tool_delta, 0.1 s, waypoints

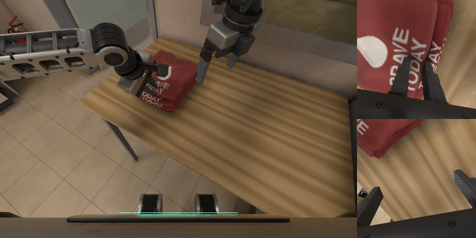R 103 259 333, -12 99 7, 80 6 60, 110. L -89 350 358, 21 91 37, -44 42 -79, 19. Base. Head 0 56. Camera 1175, 0 83 56, 100 0 0

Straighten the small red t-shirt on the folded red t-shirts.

R500502500 L500500500500500500494 B500500500 E499499
